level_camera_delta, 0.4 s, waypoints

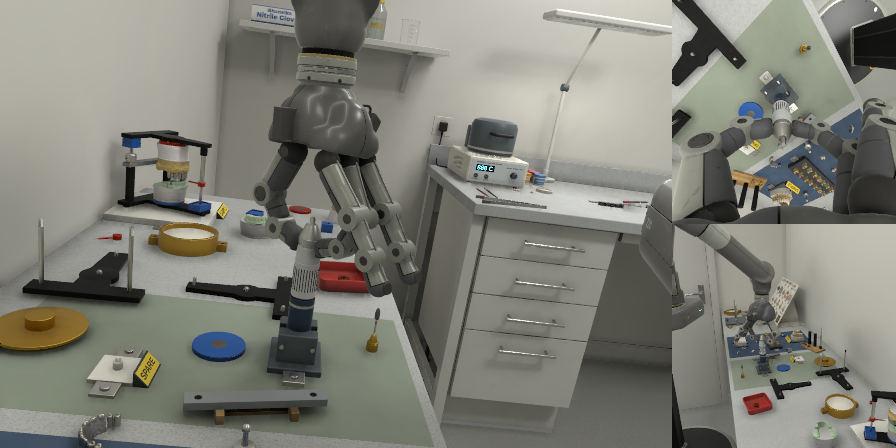R -3 187 565, 4 100 -3, 77 -5 -63, 19, tips 0 -25 157, 30 109 170, 0 18 159, -30 112 167. Camera 1181, 4 26 96, 99 -13 0

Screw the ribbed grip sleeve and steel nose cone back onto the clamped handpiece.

R499500499500594500485t500511495i500492504m500482490r500487508
